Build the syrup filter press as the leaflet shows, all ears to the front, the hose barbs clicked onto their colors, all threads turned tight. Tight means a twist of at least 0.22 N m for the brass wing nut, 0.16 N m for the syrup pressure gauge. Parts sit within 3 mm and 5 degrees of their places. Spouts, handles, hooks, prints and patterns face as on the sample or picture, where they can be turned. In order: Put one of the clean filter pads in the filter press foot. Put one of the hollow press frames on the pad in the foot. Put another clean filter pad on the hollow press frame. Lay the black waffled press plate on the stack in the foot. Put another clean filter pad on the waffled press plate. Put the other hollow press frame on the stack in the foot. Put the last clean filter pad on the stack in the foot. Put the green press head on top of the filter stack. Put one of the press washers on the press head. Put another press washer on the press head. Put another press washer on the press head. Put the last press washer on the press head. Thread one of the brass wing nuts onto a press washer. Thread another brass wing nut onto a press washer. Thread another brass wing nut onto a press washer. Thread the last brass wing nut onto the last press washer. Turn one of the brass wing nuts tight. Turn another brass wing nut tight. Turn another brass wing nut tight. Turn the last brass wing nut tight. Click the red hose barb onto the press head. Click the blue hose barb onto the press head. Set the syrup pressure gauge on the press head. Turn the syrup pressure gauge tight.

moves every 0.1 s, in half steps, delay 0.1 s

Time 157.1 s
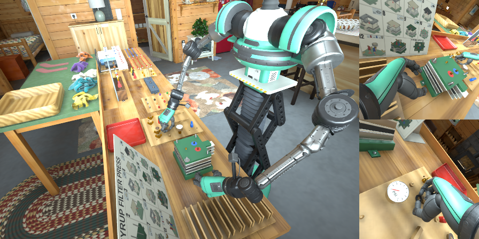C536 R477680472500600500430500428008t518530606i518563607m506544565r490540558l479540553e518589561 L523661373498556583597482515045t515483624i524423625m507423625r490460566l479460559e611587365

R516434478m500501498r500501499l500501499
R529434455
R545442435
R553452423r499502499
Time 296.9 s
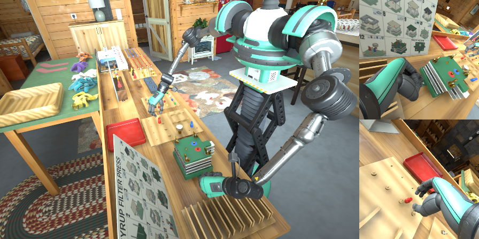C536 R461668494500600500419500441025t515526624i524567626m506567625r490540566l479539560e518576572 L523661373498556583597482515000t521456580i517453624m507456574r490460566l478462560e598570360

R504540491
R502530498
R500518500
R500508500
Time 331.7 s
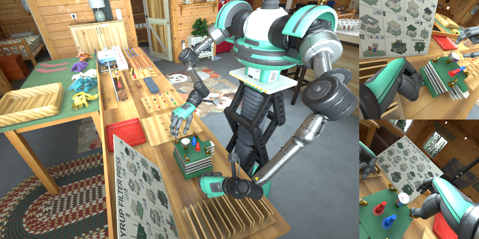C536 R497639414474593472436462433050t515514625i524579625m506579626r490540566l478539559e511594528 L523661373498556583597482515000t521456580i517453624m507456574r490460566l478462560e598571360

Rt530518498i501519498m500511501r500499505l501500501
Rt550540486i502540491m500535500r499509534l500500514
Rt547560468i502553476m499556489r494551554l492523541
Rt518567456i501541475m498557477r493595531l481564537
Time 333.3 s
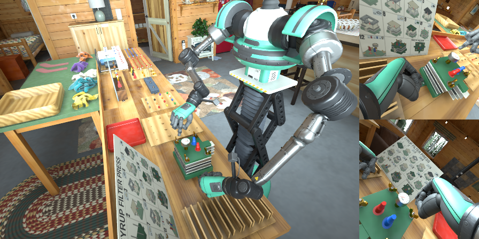C536 R497639414474593472436462433000t524546582i517551626m506543576r490540570l478539561e511594528 L523661373498556583597482515000t521456580i517453624m507456574r490460566l478462560e598571360

R501522506i500497499
R508532507t499499499
R513534505t499499499
R523526501
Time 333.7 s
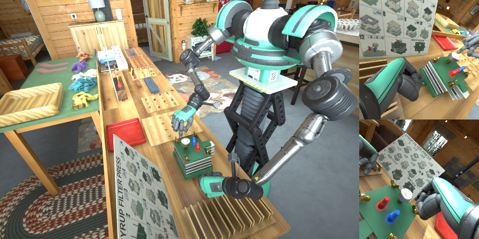C536 R498645415474593473436462433000t522544581i517548625m506544574r490540566l478539560e514596529 L523661373498556583597482515000t521456580i517453624m507456574r490460566l478462560e598571360

R529514500
R533504491
R536502480
R537500463500498500500i500501500e508508461
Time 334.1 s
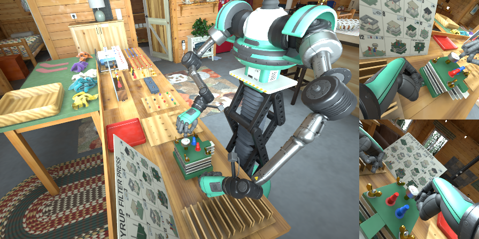C536 R505647414474593473435462434000t522544580i518543623m506544574r490540566l478539560e516599527 L522661374498556583597482515000t521456580i517453624m507456574r490460566l478462560e598571360

R521502448i499505502e505504450
R499500447
R478500456i498510504
R461500474
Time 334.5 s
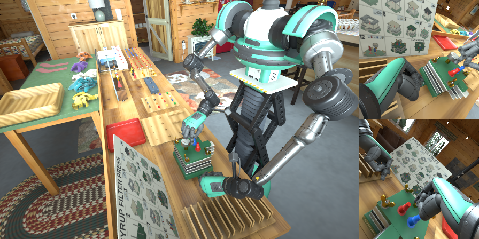C536 R507647404474593473436463433000t522544580i518542623m506544574r490540566l478539560e517600517 L523661373497556583597482515000t521456580i517453624m507456574r490460566l478462560e599571360

R454498494
R456498516i499506502
R465500534
R481500545i500501500
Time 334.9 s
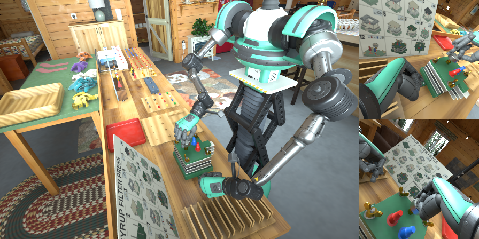C536 R499647405474593473436462433000t522544580i516554626m506544574r490540566l478539560e515598519 L522661373498556583597482515000t521456580i517453624m507456574r490460566l478462560e598571360

R501500549i500497499e491494543
R519500541i501495499e496498536
R535502527e503504524
R543502507
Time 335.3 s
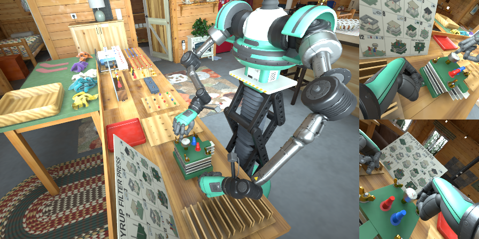C536 R500647414473593473436462434000t522544580i516554626m506544574r490540566l478539560e515598527 L522661374498556583597482515000t521456580i517453624m507456574r490460566l478462560e598571360

R546500486i501493498
R543500462i501496499
R535500443i500498499
R502500444
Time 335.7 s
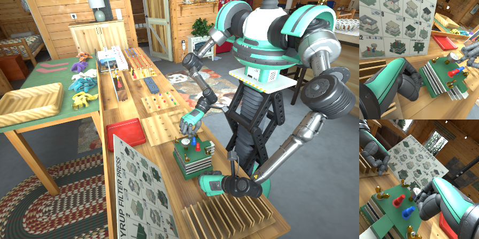C536 R508647410474593473436462433000t521544580i518541622m506544574r490540566l478539560e517600522 L523661374498556583597482515000t521456580i517453624m507456574r490460566l478462560e598571360

R479498453i499504502
R463498471i499507503
R456498493i499507503e488486492
R456498516e484486512
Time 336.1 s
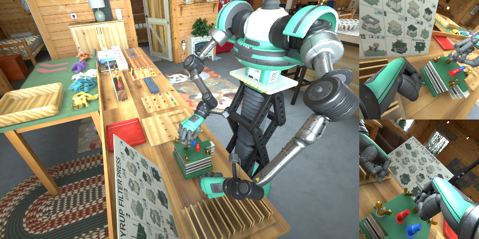C536 R503647402475593473436463433000t522544580i518545624m506544574r490540566l478539560e517599516 L523661373497556583597482515000t521456580i517453624m507456574r490460566l478462560e598571360

R461500537i499505501e485488532
R482500547i499501500
R501500549
R520502543i500497499
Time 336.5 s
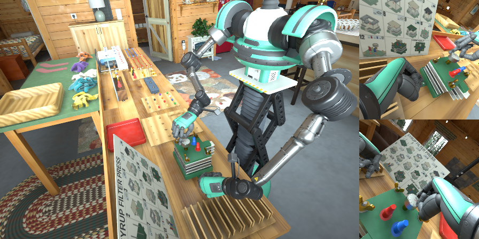C536 R497647410474593473436462433000t522544580i516554626m506544574r490540566l478539560e515597524 L522661373498556583597482515000t521456580i517453624m507456574r490460566l478462560e598571360

R535502529i500497499
R545500509i500496499
R546500486i500497499
R539498463i500499499e506508464
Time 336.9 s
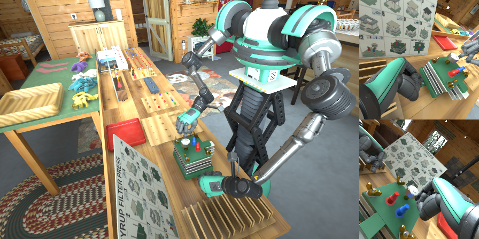C536 R504647414473593473436462434000t522544580i518545623m506544574r490540566l478539560e516599527 L522661374498556583597482515000t521456580i517453624m507456574r490460566l478462560e598571360

R521500448i499502501
R499500447i499505502
R478498456i498508503
R463498473i498510504
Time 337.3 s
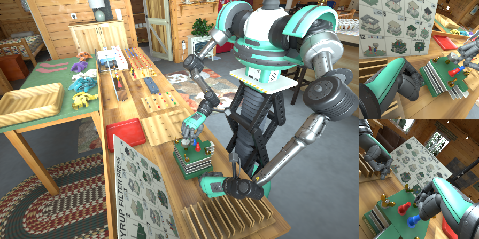C536 R507648404474593473436463433000t522544580i518542622m506544574r490540566l478539560e518600517 L523661373497556583597482515000t521456580i517453624m507456574r490460566l478462560e599571360

R456498493i498509503
R456498516i499508502
R463500535
R479500546e486490540
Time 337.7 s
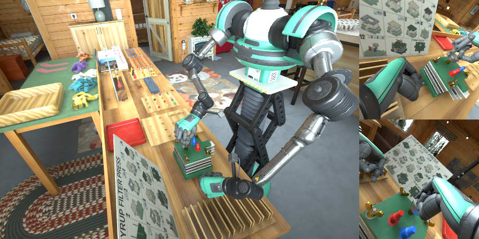C536 R499648405474593473436462433000t522544580i517553626m506544574r490540566l478539560e516598519 L522661373498556583597482515000t521456580i517453624m507456574r490460566l478462560e598571360

R501500551i500497499
R520502545
R536502531i500495498
R536500513i501495498
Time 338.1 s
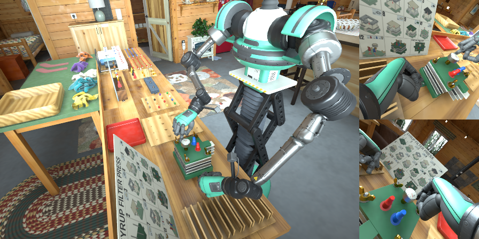C536 R500648414474593473436462433000t522544580i517550625m506544574r490540566l478539560e515598527 L522661374498556583597482515000t521456580i517453624m507456574r490460566l478462560e598571360

R523500501
Ri500499500
hold
R500498498
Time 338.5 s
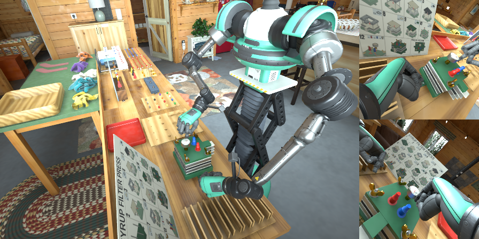C536 R503648415474593473436462433000t521544580i518544623m506544574r490540566l478539560e516599528 L523661373498556583597482515000t521456580i517453624m507456574r490460566l478462560e598571360

R506492499i499504501
R517478502i499505501
R518468500503494497500i499504501
R507468492513482493500i500500501e470466494
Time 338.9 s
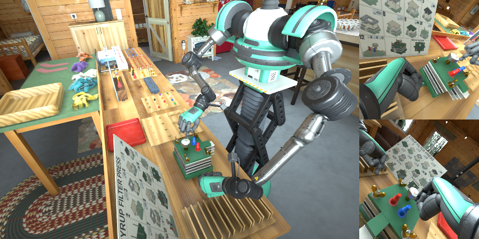C536 R506644415475593473437463432000t522544580i517548624m506544574r490540566l478539560e515598528 L523661373498556583597482515000t521456580i517453624m507456574r490460566l478462560e598571360

R494476483522470489500i500498500
R487486476527460484500i500499500
R484494473529456481500
R486494474527456484500
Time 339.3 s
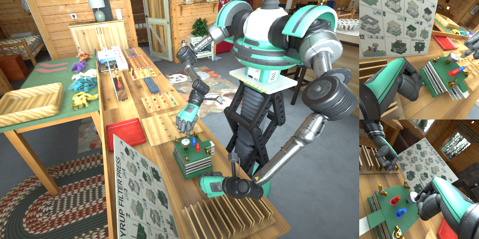C536 R504641411490599487456484412000t522544580i517547624m506544574r490540566l478539560e506586523 L522661373498556583597482515000t521456580i517453624m507456574r490460566l478462560e598571360

R489492478522464487500
R492494483516474488500
R496496491510484492500
R499498496505492497500
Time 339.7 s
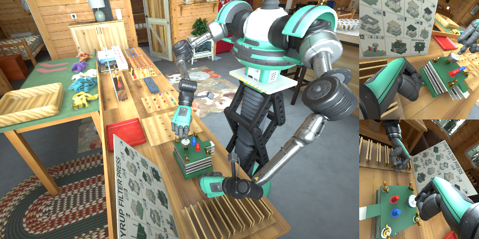C536 R503640407500600499475499403000t522544580i517547624m506544574r490540566l478539560e503579515 L523661373498556583597482515000t521456580i517453624m507456574r490460566l478462560e598571360

hold
R500500502
hold
Rt499501502i500503501m500500501
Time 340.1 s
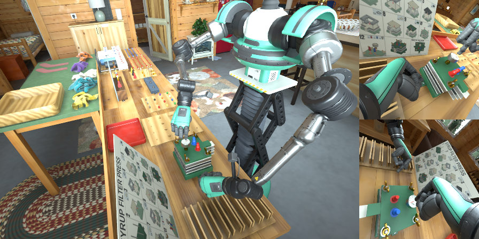C536 R503640407500600499476499403000t522544580i517547624m506544574r490540566l478539560e503578515 L523661373498556583597482515000t521456580i517453624m507456574r490460566l478462560e598571360

Rt499499517i499518504m499501511
Rt496481538i500533504m499510532
Rt495458540i502548499m499539546
Rt495448524i506541497m501559537l501500500
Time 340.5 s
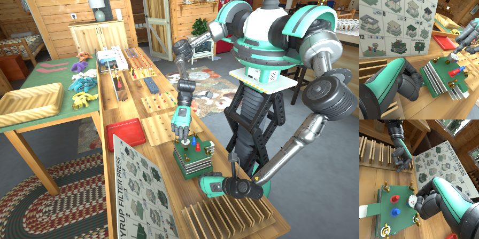C536 R503640407500600499476499403024t518527617i517577629m505555608r490540566l478539560e503578515 L523661373498556583597482515000t521456580i517453624m507456574r490460566l478462560e598571360

Rt498464506m501545517
Rt499481498i505514496m501528502
hold
hold
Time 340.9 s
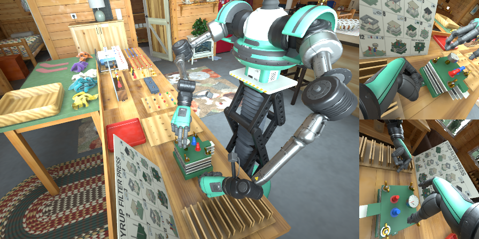C536 R503640407500600499476499403096t515489623i523602625m506605625r490540566l479539560e503578515 L523661373498556583597482515000t521456580i517453624m507456574r490460566l478462560e598571360

hold
Ri500504499
R500502500t500505501i500497500m500494500
R500506500t500510501i500490500m500488500
R500508500t500512501i500488500m500488500
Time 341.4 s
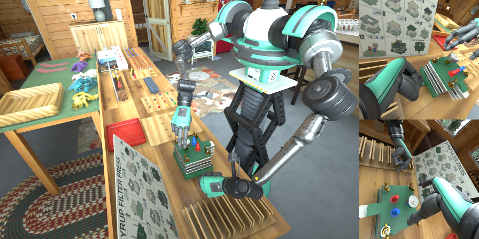C536 R503641407500600499476499403096t515491624i524601626m506603625r490540566l479539560e503579515 L523661373498556583597482515000t521456580i517453624m507456574r490460566l478462560e598571360

R498510500t500513500i500489500m500488500e500498498
R498514500t500512500i500489500m500488500
R500514500t500512500i500488500m500488500
R500516502t500511500i500490500m500489500
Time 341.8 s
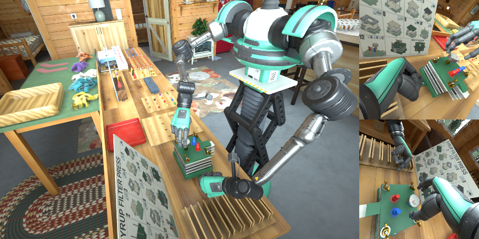C536 R503643407500600500476500403063t515507624i524585626m506586625r490540566l479539560e503579514 L523661373498556583597482515000t521456580i517453624m507456574r490460566l478462560e598571360

R500514500500502500500t501515499i500495500m500494499r500500499l500500499
R500512500t500499500m500499500
R500512500t499500500m500498500
R500510500t501516497i499490498m500490498r500500499l501500499
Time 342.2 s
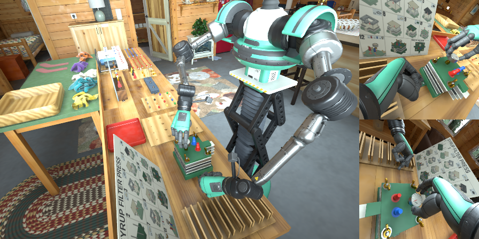C536 R502646407500600500475500403047t515516624i524578626m506579625r490540566l478539559e504580514 L523661373498556583597482515000t521456580i517453624m507456574r490460566l478462560e598571360

R500508500t503534490i499482496m500483495r500500497l501501497
R498506500t500497500i500502500m500501501r500500501l500500501
Rt500494501i501506501m500507502
Rt500493501i500507501m500507502r500500502l500500502
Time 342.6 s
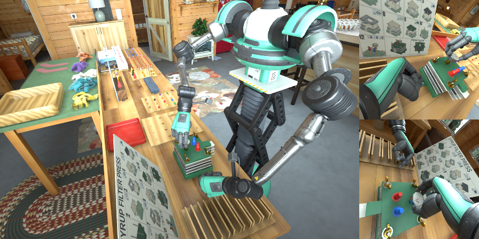C536 R502648407500600500475500403038t515520624i524574625m506573624r490540565l479539559e504581514 L523661374498556583597482515000t521456580i517453624m507456574r490460566l478462560e598571360

Ri500503501m500503501
Rt500499500i500501500
Rt500507500i500494500m500495500
Rt500506500m500494500
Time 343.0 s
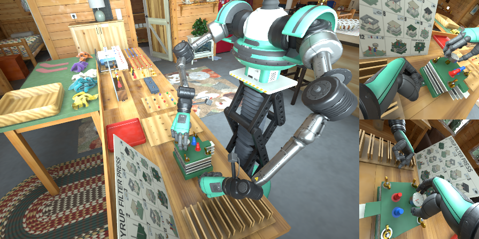C536 R502648407500600500475500403047t515515624i524578626m506578626r490540566l478539560e505581514 L522661373498556583597482515000t521456580i517453624m507456574r490460566l478462560e598571360

Rt500505500i500494500m500494500
Rt500499500i500494500m500494500
Ri500497500m500494500
Rt500501499m500499499
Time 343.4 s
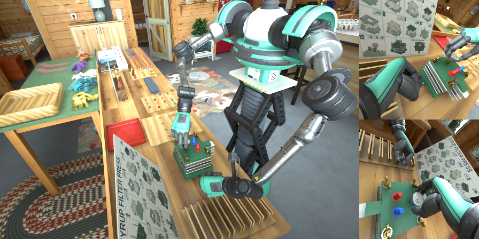C536 R502648407500600500475500403038t515518625i524571626m506571626r490540566l478539560e505581514 L523661373498556583597482515000t521456580i517453624m507456574r490460566l478462560e598571360

Rt501519496i499492498m500494497r500500499l500500499
Rt503534490i498485495m500487494r500500497l501500497
Rt504543484i497479493m499481492
Rt504541484r500500497l501501497
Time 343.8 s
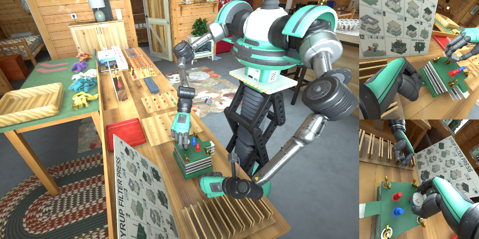C536 R502648407500600500475500403034t515521624i524570625m506569625r490540564l479539558e505581514 L523661373498556583597482515000t521456580i517453624m507456574r490460566l478462560e598571360

Rt504541484i498478493m499480492r500500497l501500498
R500498500i498478493l500500498
Rr500500497l500500498
hold
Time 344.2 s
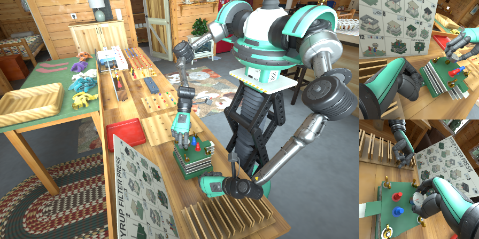C536 R502648407500600500475500403033t515521624i524570625m505569625r490540560l479540555e505581514 L523661373498556583597482515000t521456580i517453624m507456574r490460566l478462560e598571360

R500498500498506500500r500501497l500501498
R500498500498516500500
R500498500500526500500
R500498500500538500500r500501498l500501498
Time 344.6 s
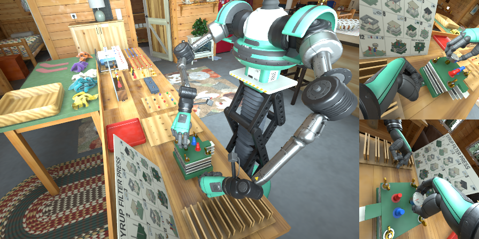C536 R502648407500600499464500407033t515521624i524570625m505569625r490541558l478541553e505583514 L523661373498556583597482515000t521456580i517453624m507456574r490460566l478462560e598571360

R500498500500546500500
R500498500500550500500
R500498500500550502500r499502499e513514477
R500498500500546502500
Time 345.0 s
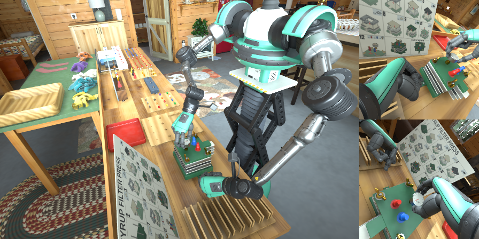C536 R502648407500600500433500425033t515521624i524570625m505569625r490542556l478541551e509587510 L523661373498556583597482515000t521456580i517453624m507456574r490460566l478462560e598571360

R500498500500540500500
R500498500500536500500
R500498500500534502500
R500498500500532502500
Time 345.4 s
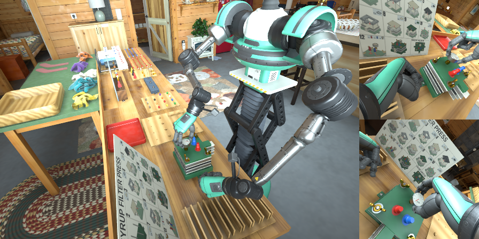C536 R502648407500600500415500447033t513521624i524569625m505569625r490543556l478541551e512590505 L523661373498556583597482515000t521456580i517453624m507456574r490460566l478462560e598571360

R500498500500532500500
R500498500500534500500t509541483
R500498500500534502500
R500498502500534502500
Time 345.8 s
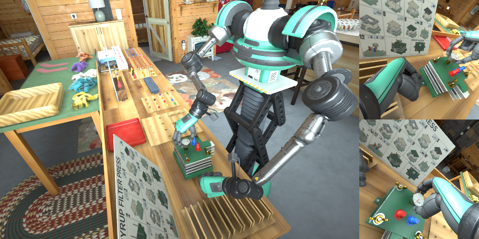C536 R502648407500600500405500469033t510522624i524569625m506570625r490543556l478541551e516592500 L523661373498556583597482515000t521456580i517453624m507456574r490460566l478462560e598571360

R500498502500530500500t512541483e513498475
R500498502500526500500
R500498502500518500500
R500498502500510500500t514541483
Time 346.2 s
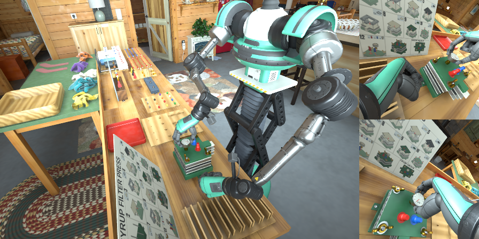C536 R502648407500600500401500487032t510522624i525569625m506570625r490543556l478541551e518592496 L522661373498556583597482515000t521456580i517453624m507456574r490460566l478462560e598571360

hold
hold
R500498500
hold
Rt514542483i496479493
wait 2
Rt508523494i498489497m500489496
Rt500500499i501500500m500499500
Rt500499500i500501500m500501500
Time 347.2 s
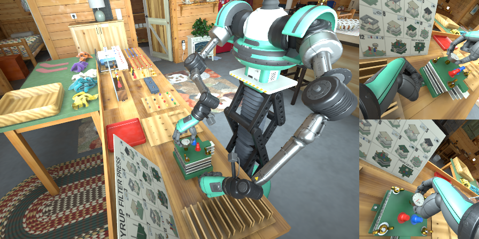C536 R502648407500600500401500488033t511521624i524569625m506570625r490543556l478541551e519592496 L523661373498556583597482515000t521456580i517453624m507456574r490460566l478462560e598571360

Rt500499500i500502500m500501500
Rt501499500i500502500m500502500
Rt501499500i500502500m500502500
Rt503493500i500508500m500508500r500499504l500499503
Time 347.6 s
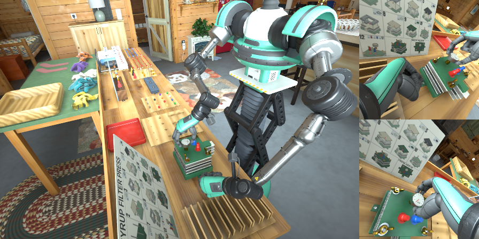C536 R502648407500600500401500489039t511518624i525572625m506573626r490543556l478541551e519592495 L523661373498556583597482515000t521456580i517453624m507456574r490460566l478462560e598571360

Rt503490500i499513500m500512500
Rt503490501m500511500r500498507l501498506
Rt502495501
Rt501498500r500501503l500500503
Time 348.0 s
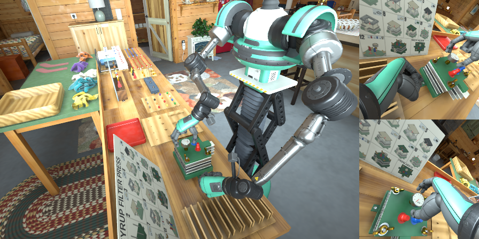C536 R502648407500600500401500489062t514508625i524585625m506585626r490541563l478539557e519592495 L523661373498556583597482515000t521456580i517453624m507456574r490460566l478462560e598571360

Rr500500502l500500502
Rr500500502
hold
R500486500l501500501 L502496500
R500462502r500499501 L506490499
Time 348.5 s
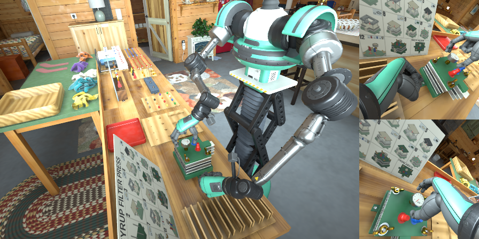C536 R502647407500600500401500489063t515508624i524585625m506586626r490541565l478539559e519591495 L523661373498556583597482515000t521456580i517453624m507456574r490460566l478462560e599570360

R503446514 L509482496
R507442533 L511478495
R513448559 L515474495
R516462582e470500570 L515468495
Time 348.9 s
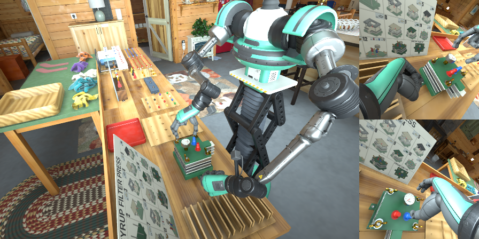C536 R504635414499600499401499489063t515508624i524585625m506586626r490540566l479539559e514590502 L525656372497556583597482515000t521456580i517453624m507456574r490460566l478462560e602567358

R520472598e473502584 L517466492e532482489
R521476604e480502586 L517468492e535486490
R520476602 L517472494
R520476600 L513474495
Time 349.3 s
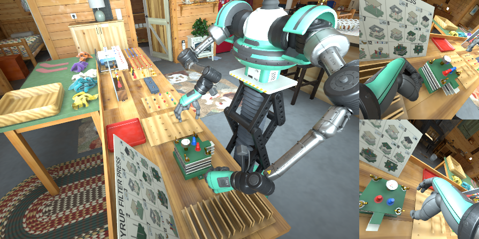C536 R508629435499600499401499489063t515508624i524585625m506586626r490540566l479539559e509591521 L529650371497556583597482515000t521456580i517453624m507456574r490460566l478462560e609563356

R517478588 L511478495
R515484568 L509484496
R509492543 L505490495
R504496518502500500500 L502496498
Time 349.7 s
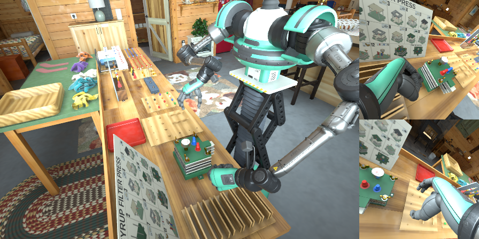C536 R511626451499600499401499489063t515508624i524585625m506586626r490540566l479539559e509590534 L531646370497556583597482515000t521456580i517453624m507456574r490460566l478462560e612560355

hold
hold
R500500500
hold
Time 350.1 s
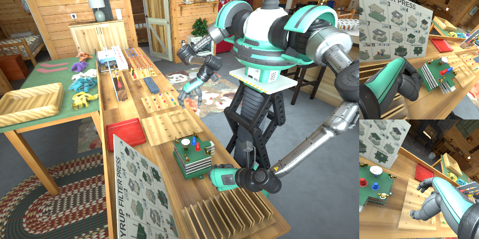C536 R511625451499600500401499489063t515508624i524585625m506586626r490540566l479539559e509590534 L531646370498556583597482515000t521456580i517453624m507456574r490460566l478462560e612560355

hold
hold
hold
hold
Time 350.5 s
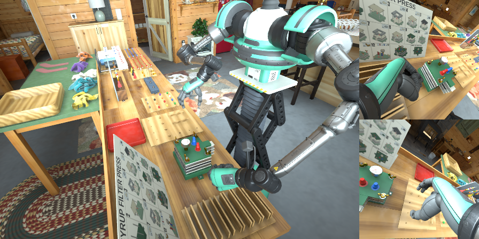C536 R511625451499600500401499489063t515508624i524585625m506586626r490540566l479539559e509590534 L531646370498556583597482515000t521456580i517453624m507456574r490460566l478462560e612560355

hold
hold
hold
hold
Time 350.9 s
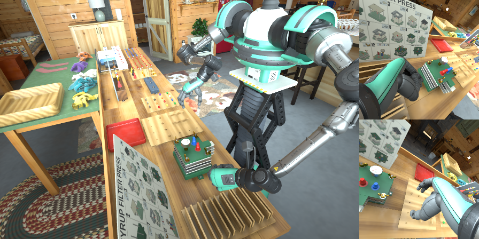C536 R511625451499600500401499489063t515508624i524585625m506586626r490540566l479539559e509590534 L531646370498556583597482515000t521456580i517453624m507456574r490460566l478462560e612560355

done
